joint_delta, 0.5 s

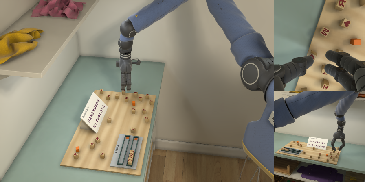R joints 14 118 -48 103 -51 21 23, 398 -869 877, 3 3 -100, 31 95 4, 23, tips 0 -23 177, 15 22 178, -15 22 178. Torso joints 620. Base. Camera 1017 576 1920, -36 -74 -57, -90 43 1

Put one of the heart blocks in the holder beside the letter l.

R503490485488507486522499t500500500i500499500m500500500 B500500500
